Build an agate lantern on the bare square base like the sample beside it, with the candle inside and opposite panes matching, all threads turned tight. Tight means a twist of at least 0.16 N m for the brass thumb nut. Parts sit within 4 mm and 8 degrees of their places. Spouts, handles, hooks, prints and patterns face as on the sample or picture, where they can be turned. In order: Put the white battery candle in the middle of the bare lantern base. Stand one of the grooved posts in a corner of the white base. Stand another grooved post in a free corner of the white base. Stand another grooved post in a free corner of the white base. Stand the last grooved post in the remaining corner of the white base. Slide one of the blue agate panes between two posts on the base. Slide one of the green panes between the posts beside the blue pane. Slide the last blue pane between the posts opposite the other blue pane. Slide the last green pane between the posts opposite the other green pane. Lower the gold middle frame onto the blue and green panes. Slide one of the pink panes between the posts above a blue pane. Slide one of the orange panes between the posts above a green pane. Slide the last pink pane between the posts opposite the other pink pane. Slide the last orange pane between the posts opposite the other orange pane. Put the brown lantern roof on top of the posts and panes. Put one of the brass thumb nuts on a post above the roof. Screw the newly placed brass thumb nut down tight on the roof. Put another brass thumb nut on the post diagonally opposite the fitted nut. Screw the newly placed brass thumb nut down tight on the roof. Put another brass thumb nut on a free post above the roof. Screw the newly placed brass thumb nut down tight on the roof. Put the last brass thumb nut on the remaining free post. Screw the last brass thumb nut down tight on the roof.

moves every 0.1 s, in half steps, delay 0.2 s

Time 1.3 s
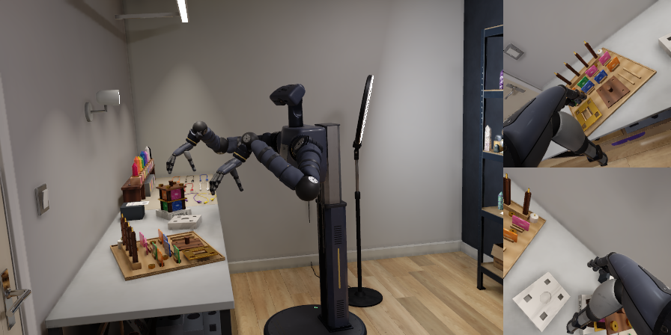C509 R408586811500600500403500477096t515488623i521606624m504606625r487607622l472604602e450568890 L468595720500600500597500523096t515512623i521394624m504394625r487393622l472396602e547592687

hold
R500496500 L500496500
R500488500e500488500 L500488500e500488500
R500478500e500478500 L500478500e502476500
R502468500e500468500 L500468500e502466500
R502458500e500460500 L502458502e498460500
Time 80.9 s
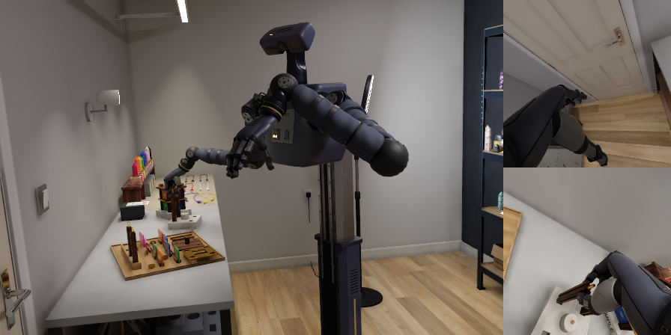C509 R397613796496600500401496511004t516533624i516558625m506546563r490543556l478542551e497571768 L497546539500600500584500555096t515512623i521394624m504394625r487393622l472396602e582543535

hold
R500498500
R500488500
R500482502
R500480500
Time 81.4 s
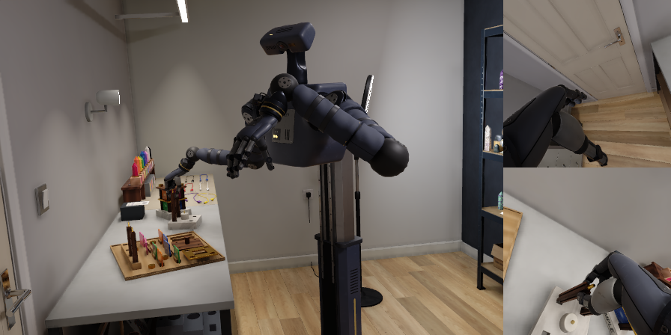C509 R397613796496600500401496511005t516533624i516558625m506546563r490543556l478542551e498571768 L497546539500600500584500555096t515512623i521394624m504394625r487393622l472396602e582543535

R500486498
hold
hold
hold
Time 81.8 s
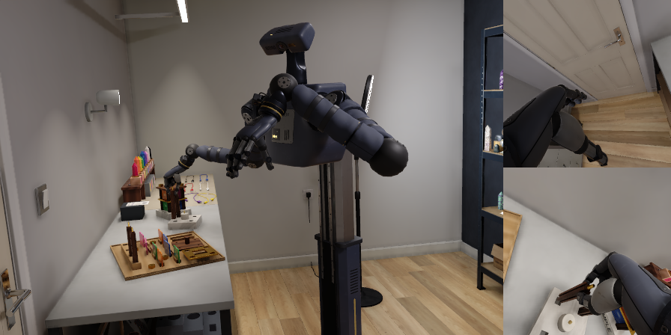C509 R397610796496600500401496511005t516533624i516558625m506546563r490543556l478542551e497571769 L497546539500600500584500555096t515512623i521394624m504394625r487393622l472396602e581543535

R500504502500496498500
R500506502501494494500
R500510502501494494500
R500512502
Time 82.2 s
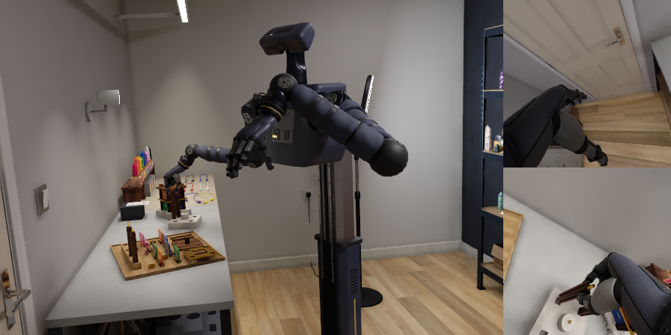C509 R397611796498600500400498509005t516533624i516558625m506546563r490543556l478542551e497570770 L497545540500600500584500555096t515512623i521394624m504394625r487393622l472396602e582543535

R500512502500498500500
R500512500t501515495
R500512500
R500510500
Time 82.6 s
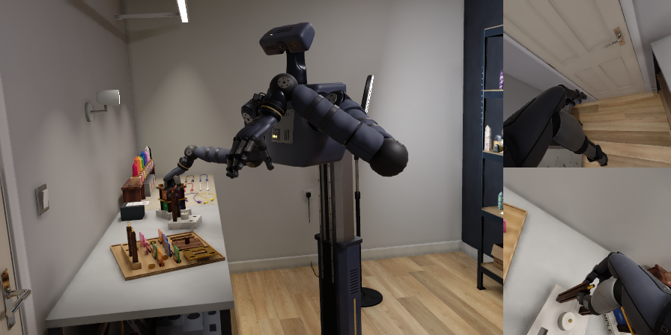C509 R397613796499600500400499507005t516533624i516558625m506546563r490543556l478542551e496570770 L497546540500600500584500555096t515512623i521394624m504394625r487393622l472396602e582543535

hold
R502506500
hold
hold
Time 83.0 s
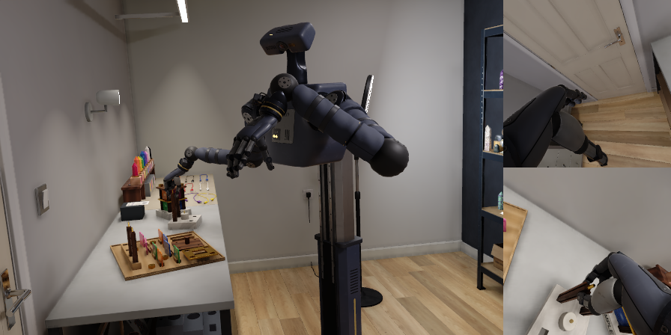C509 R397614796499600500400499507004t515533624i516558625m506546563r490543556l478542551e496570769 L497546539500600500584500555096t515512623i521394624m504394625r487393622l472396602e582543535

R500506500t502519493i504480492m500499500r500500501
R500508500t504532485i507468483m500499501l500499501
R500512500t505539479i508462476
R502516500i506461475
R502520500500500498500t505539479i508460475m500500499r500500499l501500499
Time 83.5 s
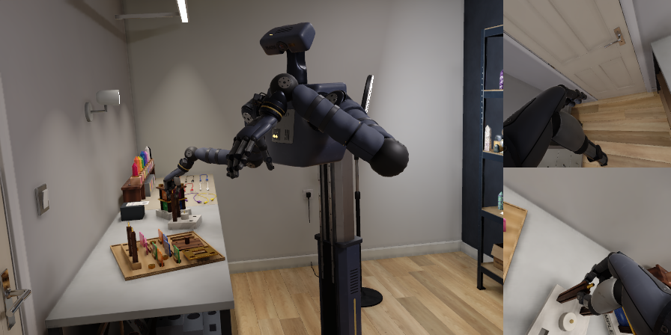C509 R397614796499600500400499507002t515534623i516558625m506545564r490543557l478541552e495570769 L497546539500600500584500555096t515512623i521394624m504394625r487393622l472396602e582543535

R502526502
R502530502t506538479
R504534502
R504538502
